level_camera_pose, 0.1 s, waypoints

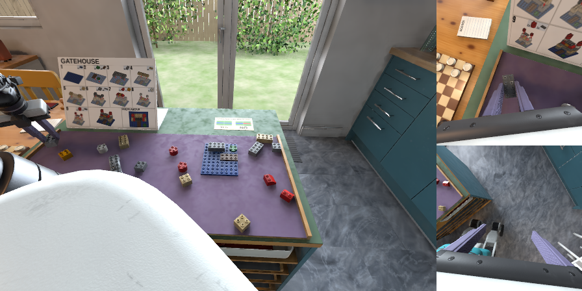R 396 157 -90, 0 100 0, 67 0 -74, 128. L -633 439 553, -14 94 31, 91 0 41, 30. Base. Head 48 41. Camera 504, 0 66 76, 100 0 0
R599539227500600500567500426128 L342610388486594531591500541030 B500500500 E500500

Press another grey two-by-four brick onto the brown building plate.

R599539228 L367605386486594531591500541001 E496500
